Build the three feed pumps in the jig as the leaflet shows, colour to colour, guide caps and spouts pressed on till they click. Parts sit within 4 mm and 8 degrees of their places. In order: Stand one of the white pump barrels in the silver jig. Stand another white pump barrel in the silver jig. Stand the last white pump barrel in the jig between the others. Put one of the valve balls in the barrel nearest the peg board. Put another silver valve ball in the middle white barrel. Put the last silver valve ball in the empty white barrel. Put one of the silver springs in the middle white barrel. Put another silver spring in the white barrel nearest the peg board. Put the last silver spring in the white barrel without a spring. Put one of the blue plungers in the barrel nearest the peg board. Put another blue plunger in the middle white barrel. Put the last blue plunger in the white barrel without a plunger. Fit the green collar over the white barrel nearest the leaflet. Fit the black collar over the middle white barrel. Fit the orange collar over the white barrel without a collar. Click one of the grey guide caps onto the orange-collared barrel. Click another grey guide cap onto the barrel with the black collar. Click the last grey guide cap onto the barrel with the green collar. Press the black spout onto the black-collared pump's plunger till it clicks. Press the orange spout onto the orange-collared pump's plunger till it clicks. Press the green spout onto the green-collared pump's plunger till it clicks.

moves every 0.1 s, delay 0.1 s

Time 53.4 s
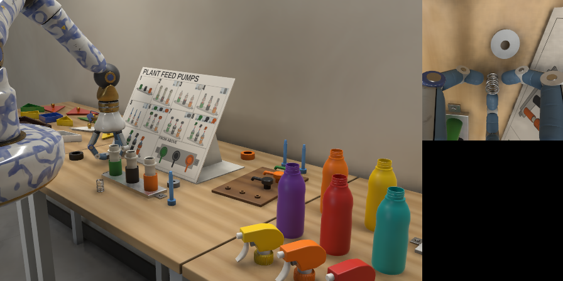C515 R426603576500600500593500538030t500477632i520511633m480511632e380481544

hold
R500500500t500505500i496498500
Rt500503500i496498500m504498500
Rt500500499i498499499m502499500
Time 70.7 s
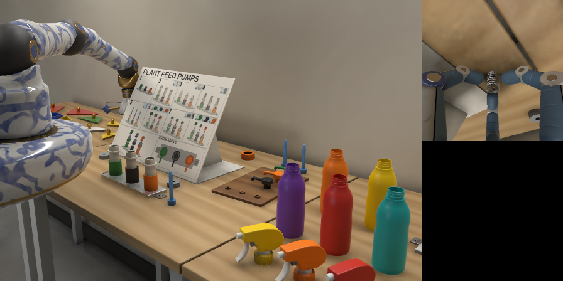C515 R436603632509599496543499590029t500477633i520511633m481511633e404513563

hold
Rt500506500i496497500m504497500
hold
Rt500505500i495497500m505497500
Rt500500499i498499499m502500499
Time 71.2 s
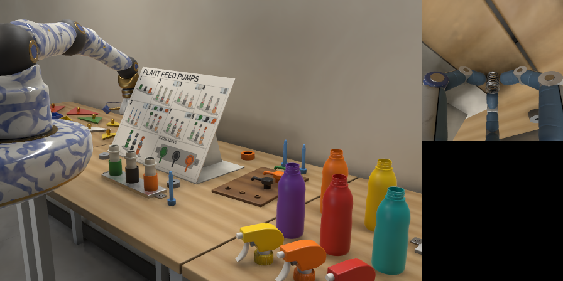C515 R436603632509599496543499590025t500480633i518510633m482510633e404513563

Rt500502498i496498497m504498497
Rt500499500i499500500m501500500
Rt500501500i497499499m503498499
Rt500503499i495497498m505497498
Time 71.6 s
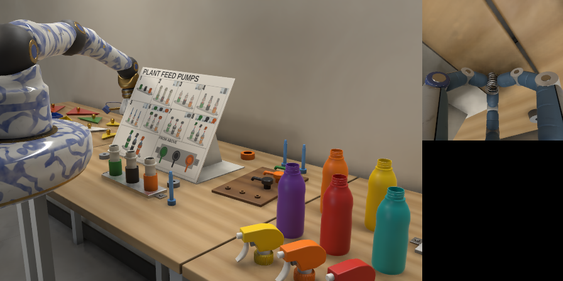C515 R436603632509599496543499590017t500483632i514508631m486508631e404513563

R498495500t500504498i494497497m506497497
R494486500t500504498i494497497m506497497e490491500
R481480499
R464479498500499500500m505497497
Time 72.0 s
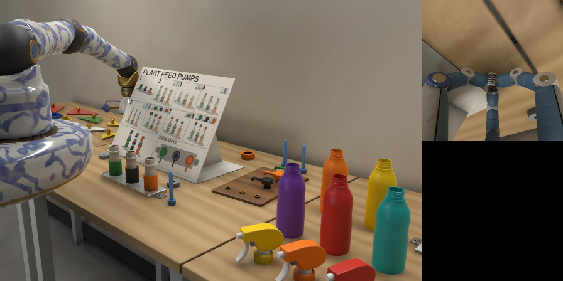C515 R435600632509599496543499590014t500484632i513507632m488507631e402511563

R454480491
R452480481500500501500
R458479470500500502500
R469478460
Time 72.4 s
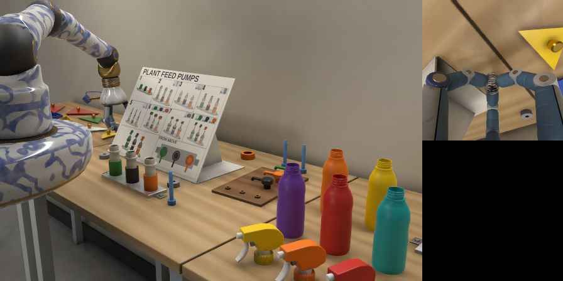C515 R418592629509600497542499591014t500484632i513507632m488507632e387497560

R481479452499499501500e473451474
R491480446500499501500e481452472
R501483444500499502500e492455472
R510486444
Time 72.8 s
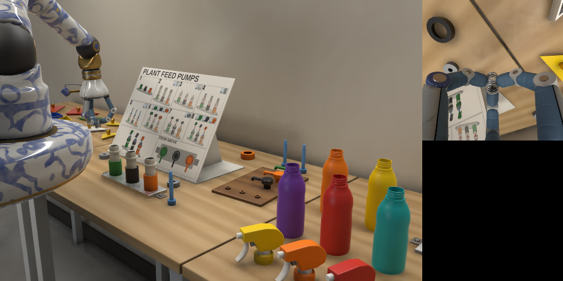C515 R408583610507600499541499591014t500484632i513507632m488507632e375476549

R516488445499500501500
R520490446499500501500
R523491446499500502500
R525493447
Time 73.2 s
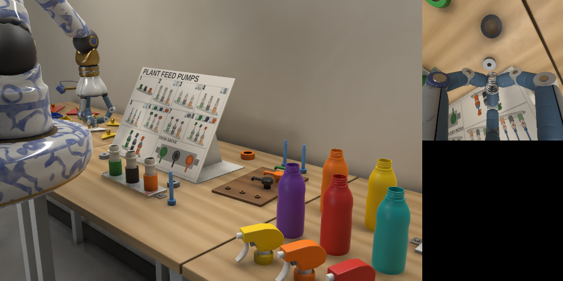C515 R412579589504600499541499591014t500484632i513507632m488507632e378459538

R527494447500499501500e521477480
R529494448500499501500
R530496449
R530498449499500501500
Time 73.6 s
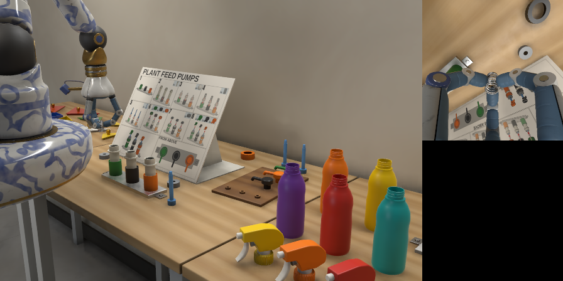C515 R423576564501600500540499592014t500484632i513507632m488507632e388448529

R527500455
R523502465
R515503478500500500500
R507502490
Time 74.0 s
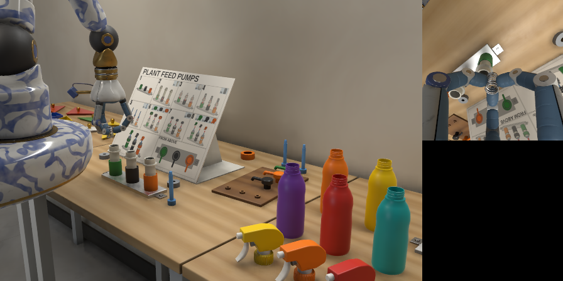C515 R433576545500600500540500592014t500484632i513507632m488507632e399443522

hold
hold
hold
R501506501
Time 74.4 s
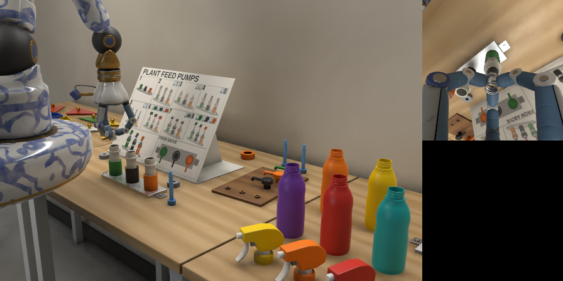C515 R435576542500600500540500592014t500484632i513507632m488507632e401443522

R501512502
R501512502
R501508500
R500507499
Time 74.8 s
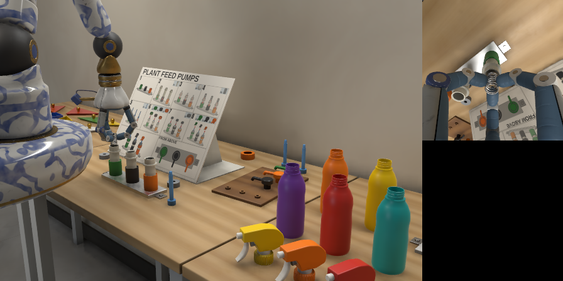C515 R435579543500600500540500592014t500484632i513507632m488507632e403445525

R499506500e502504506
R500504500e500503504
R500501500
hold
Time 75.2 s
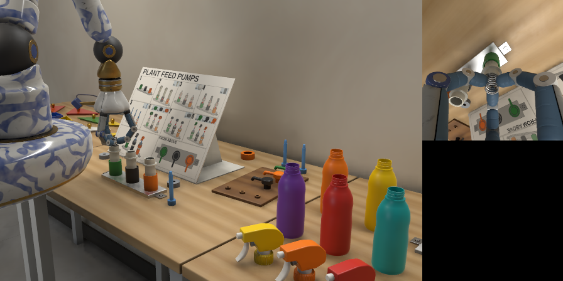C515 R435582543500600500540500592014t500484632i513507632m488507632e404446527

hold
Ri496498497m503498498
R500499500t500501499i499499499m501499499
Rt500499500i501500500m499500500
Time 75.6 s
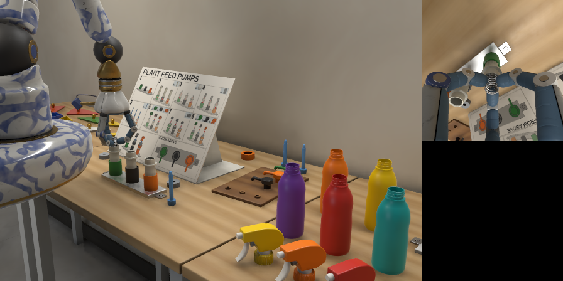C515 R435582543500600500540500592014t500484632i513507632m488507632e404446527

R501498500t500498500i501501500m499501500
R505494499t500498500i501501500m499501500
R511489497t500498500i502501500m498501500
R526487493501499500500t500495500i505503500m495503500
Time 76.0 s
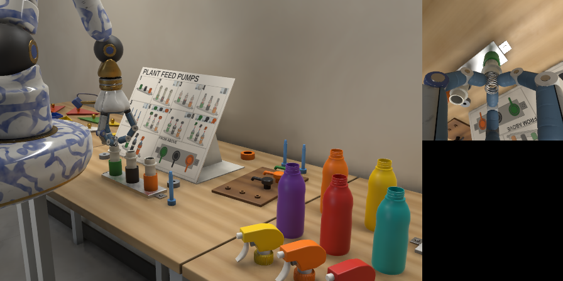C515 R436581543500600500540500592018t500482632i514508632m486508632e404446526

R541489489501498499500m495503500
R551492486501498498500
R554493486500498498500
R554494486500497497500m499501501e525506501
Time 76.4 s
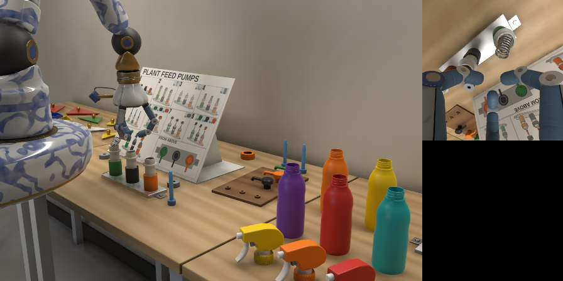C515 R451577538501600502538498593028t500477632i519510632m481511632e411444523

R554495487501497497500t500500501e526507501
R555495487502497497500e528508500
R556496487501496497500e530510499
R555497488501496497500e530511498
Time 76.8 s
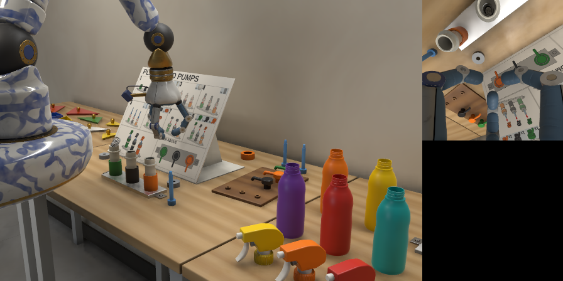C515 R474574532504600503533496594029t500477633i519511632m480512633e423447523

R554497489501497496500e530512497
R555498489501497496500e530514497
R556499491501496496500e531517497
R555500495502496496500e530519498
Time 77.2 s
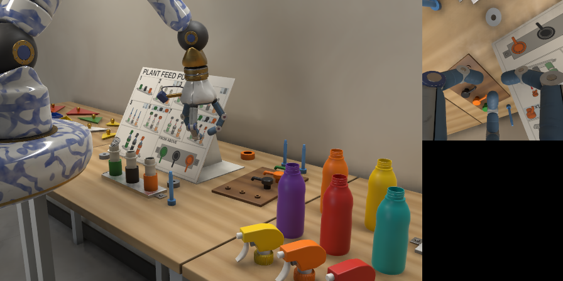C515 R498573527508600504528494596029t500477633i519511632m480512633e436453522

R555501499502496496500
R554502507501497497500
R552504516501497497500
R547506528502496496500
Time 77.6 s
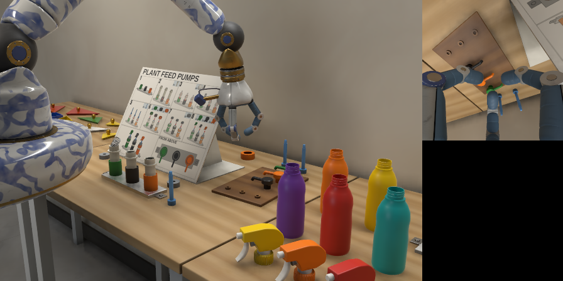C515 R521573526511599506522491597029t500477633i519511632m480512633e449462522

R542507537502496496500
R537507543501497496500
R534507546501498497500
R532507547502498497500e516546509
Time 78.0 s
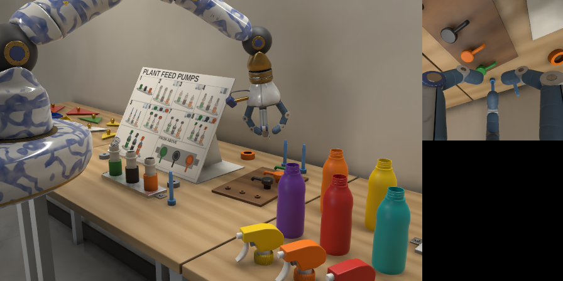C515 R540576540515599508517490598029t500477633i519511632m480512633e459477525

R529508546502498497500e517551506
R522509539502498497500
R516509529
R508506516501499499500
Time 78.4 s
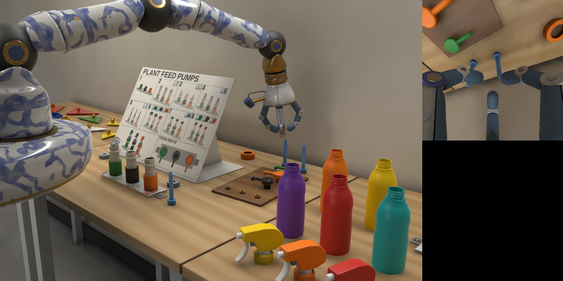C515 R552579557517598509513489598029t500477633i519511632m480512633e467498526

hold
hold
hold
hold
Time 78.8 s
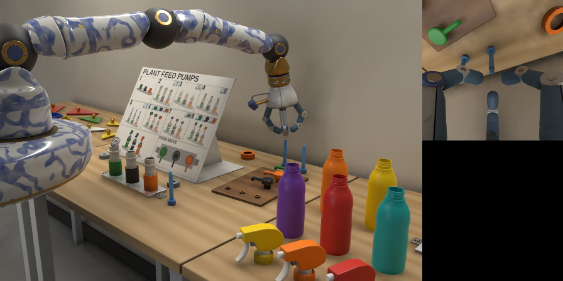C515 R555581561518598509512488599029t500477633i519511632m480512633e469506525

hold
R494494490
R487488478501500502500
R478483466501501504500
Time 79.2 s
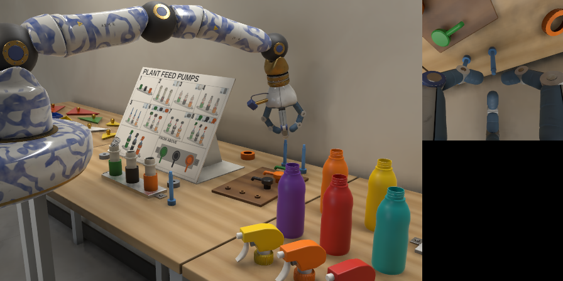C515 R553580559518598510512488598029t500477633i519511632m480512633e468502526

R473485459501501506500
R468487457501501507500
R465488457501501508500e487461488
R460490461501500509500
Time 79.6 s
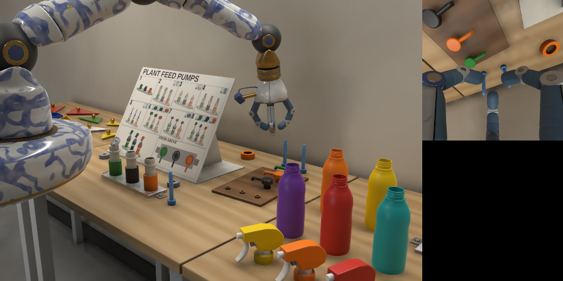C515 R541574542511599513515486598029t500477633i519511632m480512633e462480523

R456492466501500510500
R452495474501501511500
R448497483501501511500
R445499492501501511500
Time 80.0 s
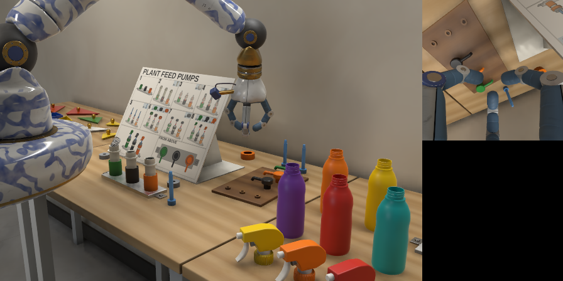C515 R524571530499599515517485597029t500477633i519511632m480512633e456466518

R445500497501501511500e482483500
R445501502501501511500
R445502505501500511500
R446502506501500511500
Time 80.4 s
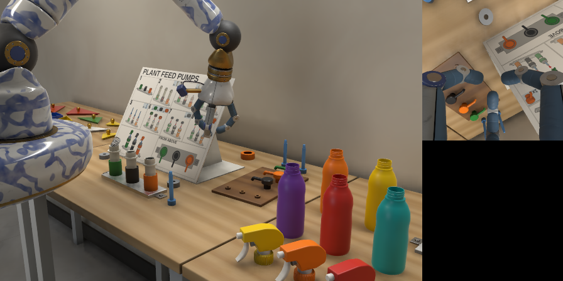C515 R497572529484597518521486597029t500477633i519511632m480512633e448457516

R445503508501501511500
R445503509501501510500
R446503510501501510500
R445503510501501510500e486493503
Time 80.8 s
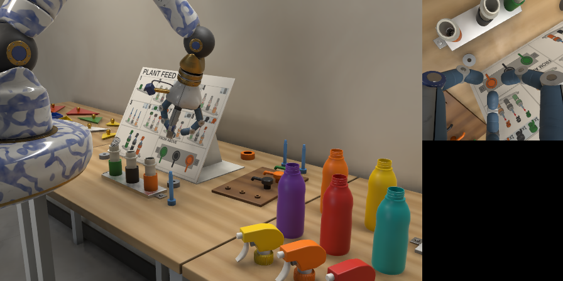C515 R474573533471594520524487596029t500477633i519511632m480512633e441452515

R445503511501500509500e486494504
R446503511501500508500e487494503
R449504510501501507500
R457505508501500506500
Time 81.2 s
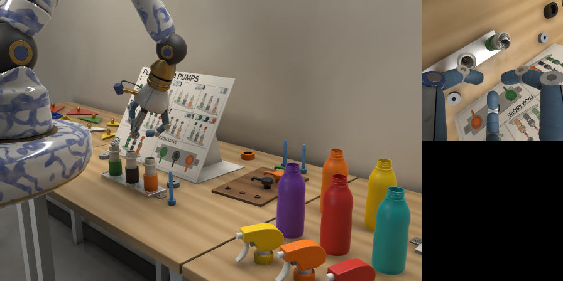C515 R450574538460589522526488596029t500477633i519511632m480512633e435449516

R469505506500500504500
R483503504
hold
hold
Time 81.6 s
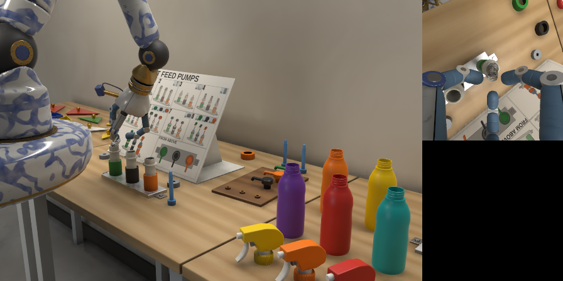C515 R439576541457587522527489596029t500477633i519511632m480512633e432448517

hold
hold
R497506501
R493513502
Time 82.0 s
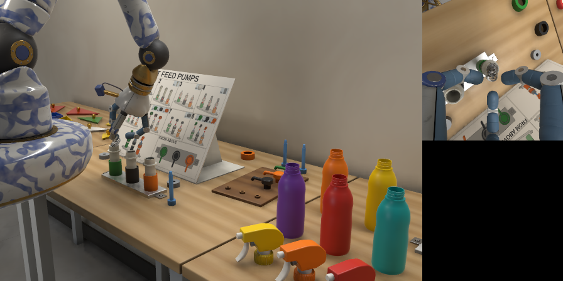C515 R439576541457587523527489596029t500477633i519511632m480512633e432448517

R493515503
R494512503
hold
R499502500
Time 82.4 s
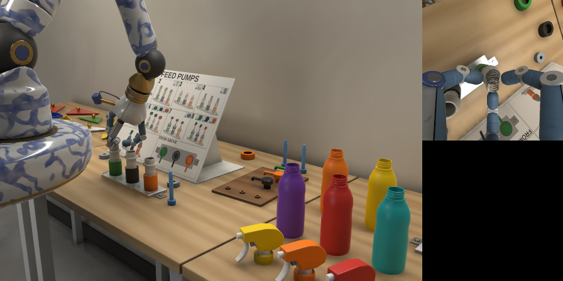C515 R436582542456587522527489596029t500477633i519511632m480512633e435451520

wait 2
Rt500503500i498499501m503498500
Rt500505500i496498501m504497500
Rt500505500m505497500
Rt500504500i495498500m504498500
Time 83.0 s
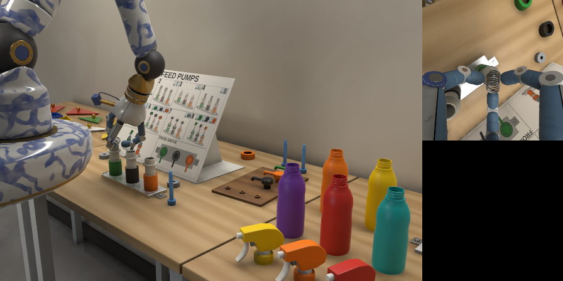C515 R436582542457587522527489596027t500478633i519510633m482511633e435451520

Rt500500499i498499499m502499499
Rt500502498i495497497m504497497
Rt500504497i493496495m507496495
Rm506497496
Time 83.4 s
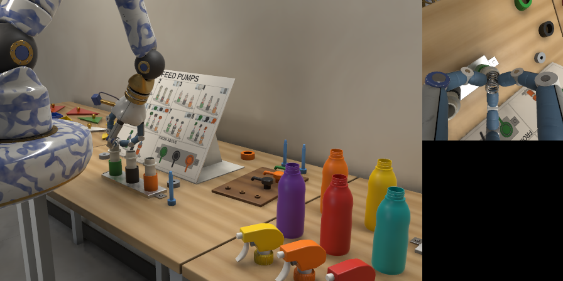C515 R436582542457587522527489596017t500482632i514508632m486508632e435451520

R500498500i495497497m505497497
R499493500500500499500
R499488500498500497500m504497498
R498489501496500492500
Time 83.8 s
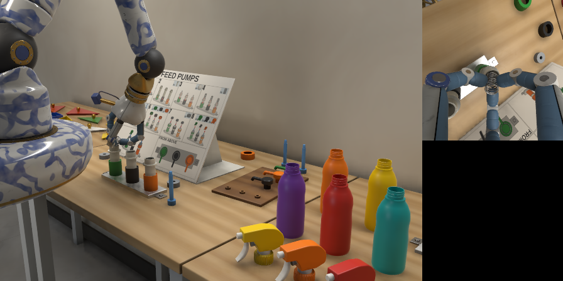C515 R436581542457587522527489596015t500483631i513507631m487507631e434450520

R497494502493500487500
R497497501492500484500
R497497501492500484500
R497497501492500484500
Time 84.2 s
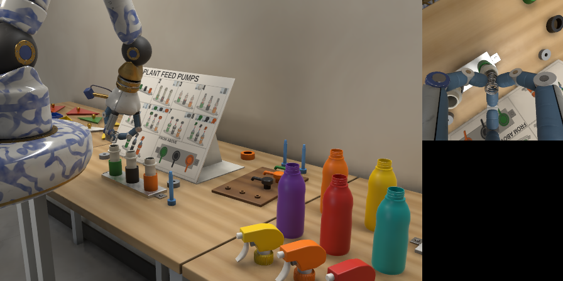C515 R436578542472595515526493596015t500483631i513507631m487507631e423444518

R497497502492500485500
R496497502493500486500
R497498501494500487500
R499499501496500492500
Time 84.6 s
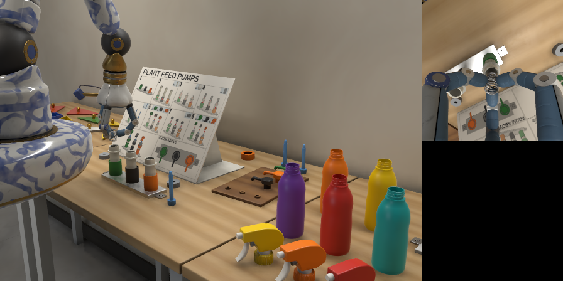C515 R435577542493600504525498597015t500483631i513507631m487507631e410442519

R500500501498500497500
hold
hold
R500506500499500499500
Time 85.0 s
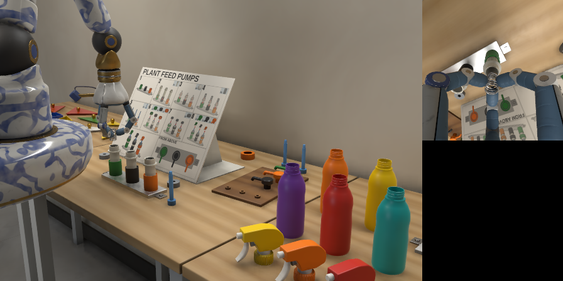C515 R435577543500600500525500597015t500483631i513507631m487507631e404442520

R501512500498500498500
R501513500
R500509500
R500507500
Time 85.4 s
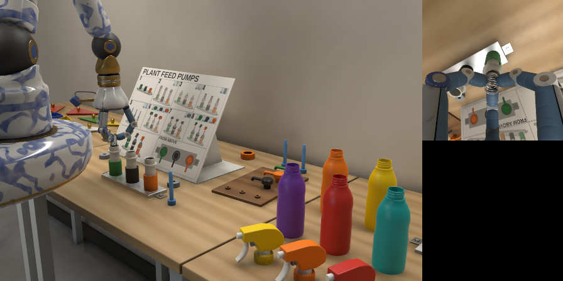C515 R435580543502600498525501597015t500483631i513507631m487507631e405444524

R500507500
hold
hold
hold
